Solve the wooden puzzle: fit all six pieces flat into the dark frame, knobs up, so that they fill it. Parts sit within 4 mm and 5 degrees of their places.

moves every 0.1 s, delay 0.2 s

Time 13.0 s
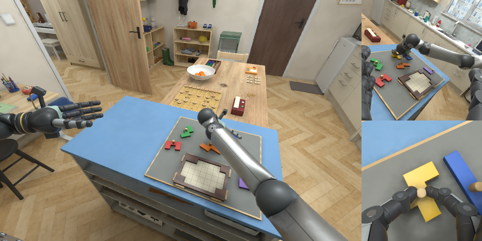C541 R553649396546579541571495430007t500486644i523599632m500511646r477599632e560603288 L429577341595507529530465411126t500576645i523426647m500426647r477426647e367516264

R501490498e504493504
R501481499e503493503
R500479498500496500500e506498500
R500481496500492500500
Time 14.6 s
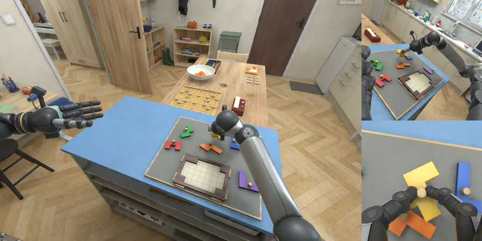C541 R545635384508579561600495493007t500486644i523599632m500511646r477599632e568622271 L429577341595507529530465411126t500576645i523426647m500426647r477426647e367516264

R496499489500481501500
R496499489500481500500
R496498490500482500500
R496499491500482500500
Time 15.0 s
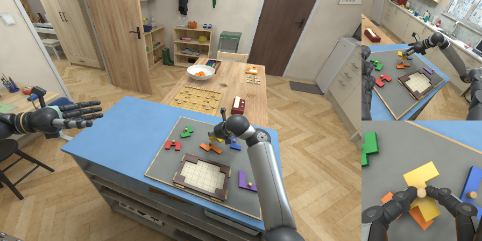C541 R543635380491579561598495521007t500486644i523599632m500511646r477599632e559625268 L429577341595507529530465411126t500576645i523426647m500426647r477426647e367516264

R496499491500481500500e482487515
R497499492500485500500e493486517
R499499496499492500500e509491512
R501499498499498500500e523495507
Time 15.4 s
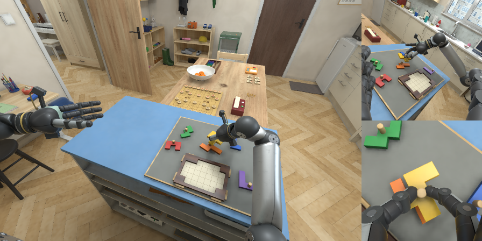C541 R540635376475578557588495546007t500486644i523599632m500511646r477599632e551621273 L429577341595507529530465411126t500576645i523426647m500426647r477426647e367516264

Re530497503
Re533496502
Re543494502
Re541492502
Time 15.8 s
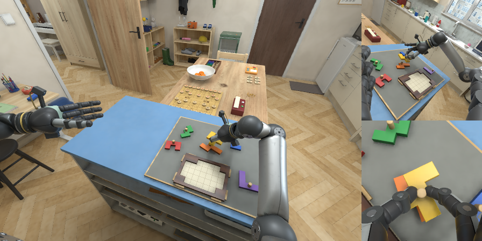C541 R540635376472578556587495550007t500486644i523599632m500511646r477599632e561620274 L429576341595507529530465411126t500576645i523426647m500426647r477426647e367516264

Re535491502
R501499499e534488502
Re534486502
Re532484502
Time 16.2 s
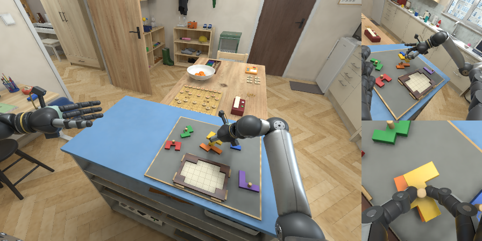C541 R540635376473579555587495549007t500486644i523599632m500511646r477599632e577616275 L429576341595507529530465411126t500576645i523426647m500426647r477426647e367516264

R501499498e530482502
Re528480503
R500499498500498500500e527478503
R499499495500491500500e522481502
